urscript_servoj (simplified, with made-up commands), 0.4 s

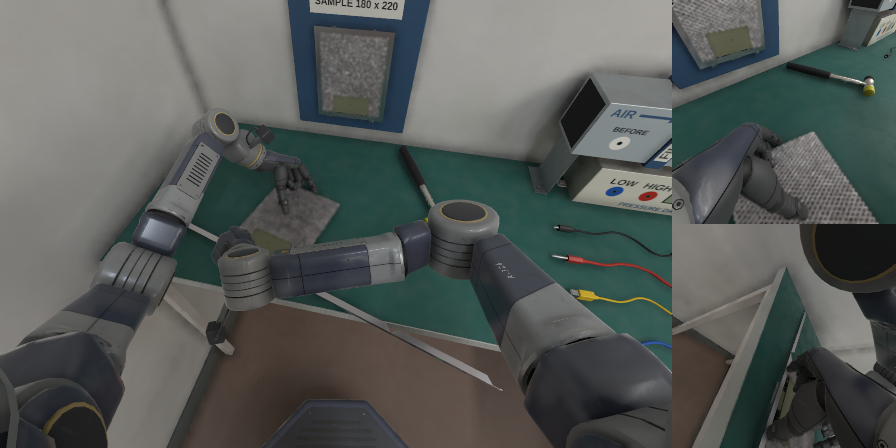R joints -12 66 -91 87 20 -74 34, 421 181 18, 45 -22 -86, 46 89 1, 55, tips 7 0 125, 11 96 126, 7 43 71, -10 40 63, -21 39 57. L joints 20 57 -41 49 69 -83 -10, 589 95 24, -45 -35 -82, -81 55 20, 62, tips 15 6 124, 15 -100 125, 6 -43 74, -10 -41 66, -21 -39 59. Torso joints 568. Base. Head 1 53. Camera 106 2 561, 60 1 -80, 2 -100 0
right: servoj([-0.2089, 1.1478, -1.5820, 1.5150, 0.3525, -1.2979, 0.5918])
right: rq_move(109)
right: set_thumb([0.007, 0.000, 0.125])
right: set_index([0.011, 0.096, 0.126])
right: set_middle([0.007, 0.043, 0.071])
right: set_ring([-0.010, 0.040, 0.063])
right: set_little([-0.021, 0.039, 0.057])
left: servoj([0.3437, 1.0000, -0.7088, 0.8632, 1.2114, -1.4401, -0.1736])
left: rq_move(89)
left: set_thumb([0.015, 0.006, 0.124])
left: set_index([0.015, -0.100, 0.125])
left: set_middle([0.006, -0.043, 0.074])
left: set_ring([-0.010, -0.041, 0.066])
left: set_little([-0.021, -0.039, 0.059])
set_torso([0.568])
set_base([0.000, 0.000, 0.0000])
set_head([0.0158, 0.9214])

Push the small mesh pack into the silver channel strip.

right: servoj([-0.2023, 1.1374, -1.5917, 1.5036, 0.3580, -1.2815, 0.5887])
right: rq_move(152)
right: set_thumb([0.015, 0.003, 0.126])
right: set_index([0.015, 0.092, 0.127])
right: set_middle([0.007, 0.043, 0.066])
right: set_ring([-0.010, 0.040, 0.059])
right: set_little([-0.021, 0.040, 0.054])
left: servoj([0.3882, 0.9611, -0.7122, 0.9418, 1.2026, -1.4758, -0.1661])
left: rq_move(90)
left: set_thumb([0.015, 0.006, 0.125])
left: set_index([0.014, -0.099, 0.125])
left: set_middle([0.006, -0.044, 0.073])
set_base([0.000, 0.000, -0.0003])
set_head([0.0180, 0.9213])
